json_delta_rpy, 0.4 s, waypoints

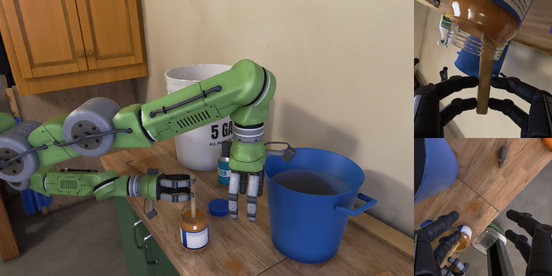R 575 -552 234, 0 0 -100, -75 -66 0, 74, tips 18 -45 146, 18 45 146, -18 45 146, -18 -45 146. L 567 -342 162, 79 -62 0, 58 74 -35, 15, tips 18 17 130, 18 -14 130, -18 -15 130, -18 15 131. Camera 211 -991 634, 48 78 -40, 84 -54 -3

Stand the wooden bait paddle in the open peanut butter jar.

{"right": {"position": {"x": 0.1, "y": -0.2, "z": -0.1}, "thumb": {"thumb_x": -0.2, "thumb_y": -0.6, "thumb_z": 0.0}, "index": {"index_x": 0.0, "index_y": 0.2, "index_z": -0.1}, "middle": {"middle_x": 0.0, "middle_y": 0.3, "middle_z": 0.0}, "ring": {"ring_x": 0.0, "ring_y": -0.6, "ring_z": 0.0}}, "left": {"position": {"x": 0.0, "y": 0.0, "z": 0.1}, "grip": 0.13, "thumb": {"thumb_x": 0.0, "thumb_y": 1.0, "thumb_z": 0.0}, "index": {"index_x": 0.0, "index_y": -1.0, "index_z": 0.0}, "middle": {"middle_x": 0.0, "middle_y": -1.1, "middle_z": 0.0}, "ring": {"ring_x": 0.0, "ring_y": 1.1, "ring_z": 0.0}}}
